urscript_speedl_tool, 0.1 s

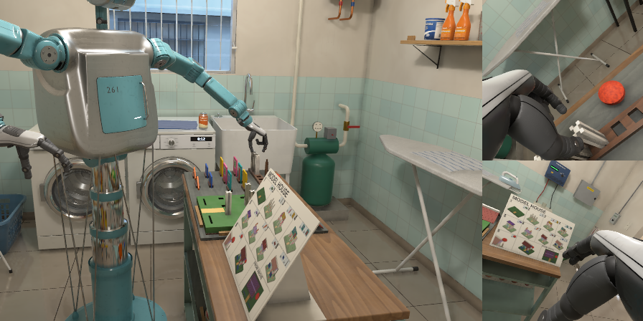R -467 321 985, 33 92 21, 94 -30 -18, 96, tips 15 -12 123, 21 106 124, 4 106 125. L 99 498 1962, 0 100 0, -98 0 -20, 26, tips 15 -19 124, 15 -75 126, 6 -44 74. Base. Camera 1450, 1 27 96, 100 -4 0

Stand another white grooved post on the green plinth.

speedl(in_tool([0.000, 0.000, 0.000, 0.00, 0.00, 0.00]), a=5) # right
rq_move(0) # right
set_thumb([0.000, 0.000, 0.000]) # right
set_index([0.000, 0.000, 0.000]) # right
set_middle([0.000, 0.000, 0.000]) # right
speedl(in_tool([-0.005, -0.008, 0.018, 0.00, 0.00, 0.00]), a=5) # left
rq_move(187) # left
set_thumb([0.000, 0.000, 0.000]) # left
set_index([0.000, 0.000, 0.000]) # left
set_middle([0.000, 0.000, 0.000]) # left
set_base([0.000, 0.000, 0.00])
